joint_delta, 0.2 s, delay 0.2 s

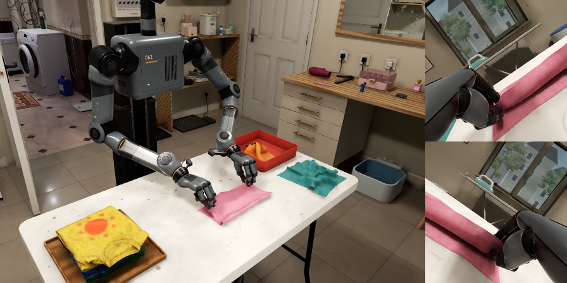R joints -11 8 -21 92 -48 -17 60, 562 -154 30, 52 8 -85, 85 -1 53, 0, tips 17 42 122, 24 56 124, 6 52 122, -13 42 60. L joints 23 40 -69 89 -47 -42 111, 570 66 27, 50 -15 -85, -85 11 -52, 0, tips 17 -42 122, 24 -57 124, 6 -54 123, -13 -41 60. Torso joints 668. Base. Camera 1191 -862 735, -60 68 -43, 74 67 4

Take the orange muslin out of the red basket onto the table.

R511549464519541459511515t500489502i501506501m500510502r500498506 L503508497518537500472513t499510502i500495501m500492502r500501505 B500500500
